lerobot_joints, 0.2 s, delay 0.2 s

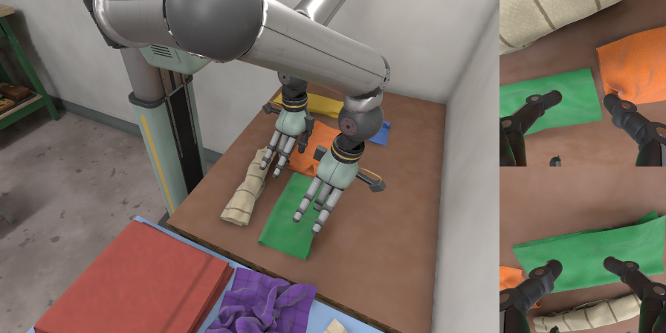R joints 108 30 -128 99 -62 17 -104, 514 -192 886, -11 1 -99, -15 -99 1, 44, tips 0 -31 145, 23 103 129, 0 30 147, -23 103 129. L joints 99 -4 -108 106 -70 -2 91, 394 -84 889, 9 -2 -100, 31 95 1, 44, tips 0 32 145, 23 -100 131, 0 -30 146, -23 -101 131. Torso joints 733. Base. Camera 565 -669 1429, -33 63 -70, 89 45 -2
{"right_j1.pos": 108.4, "right_j2.pos": 29.6, "right_j3.pos": -127.7, "right_j4.pos": 99.1, "right_j5.pos": -61.6, "right_j6.pos": 17.4, "right_j7.pos": -104.4, "right_grip.pos": 35, "right_thumb_x.pos": 0.0, "right_thumb_y.pos": -31.5, "right_thumb_z.pos": 145.0, "right_index_x.pos": 23.0, "right_index_y.pos": 102.9, "right_index_z.pos": 128.8, "right_middle_x.pos": 0.0, "right_middle_y.pos": 30.1, "right_middle_z.pos": 146.7, "right_ring_x.pos": -23.0, "right_ring_y.pos": 102.6, "right_ring_z.pos": 129.3, "left_j1.pos": 99.4, "left_j2.pos": -3.5, "left_j3.pos": -107.8, "left_j4.pos": 106.1, "left_j5.pos": -70.3, "left_j6.pos": -1.7, "left_j7.pos": 91.0, "left_grip.pos": 35, "left_thumb_x.pos": 0.0, "left_thumb_y.pos": 31.7, "left_thumb_z.pos": 145.0, "left_index_x.pos": 23.0, "left_index_y.pos": -100.5, "left_index_z.pos": 131.1, "left_middle_x.pos": 0.0, "left_middle_y.pos": -30.1, "left_middle_z.pos": 146.3, "left_ring_x.pos": -23.0, "left_ring_y.pos": -101.0, "left_ring_z.pos": 130.7, "t1.pos": 733.0, "forward.pos": 0.0, "left.pos": 0.0, "turn_left.pos": 0.0}

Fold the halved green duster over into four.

{"right_j1.pos": 103.5, "right_j2.pos": 29.4, "right_j3.pos": -125.5, "right_j4.pos": 96.7, "right_j5.pos": -63.5, "right_j6.pos": 15.1, "right_j7.pos": -114.2, "right_grip.pos": 34, "right_thumb_x.pos": 0.0, "right_thumb_y.pos": -31.4, "right_thumb_z.pos": 145.1, "right_index_x.pos": 23.0, "right_index_y.pos": 102.3, "right_index_z.pos": 128.4, "right_middle_x.pos": 0.0, "right_middle_y.pos": 29.6, "right_middle_z.pos": 146.9, "right_ring_x.pos": -23.0, "right_ring_y.pos": 102.6, "right_ring_z.pos": 129.4, "left_j1.pos": 94.8, "left_j2.pos": -17.5, "left_j3.pos": -108.8, "left_j4.pos": 87.8, "left_j5.pos": -72.0, "left_j6.pos": -1.9, "left_j7.pos": 102.1, "left_grip.pos": 35, "left_thumb_x.pos": 0.0, "left_thumb_y.pos": 31.6, "left_thumb_z.pos": 145.1, "left_index_x.pos": 23.0, "left_index_y.pos": -103.8, "left_index_z.pos": 127.8, "left_middle_x.pos": 0.0, "left_middle_y.pos": -30.4, "left_middle_z.pos": 146.4, "left_ring_x.pos": -23.0, "left_ring_y.pos": -102.8, "left_ring_z.pos": 128.9, "t1.pos": 732.9, "forward.pos": -0.2, "left.pos": 0.0, "turn_left.pos": 0.0}
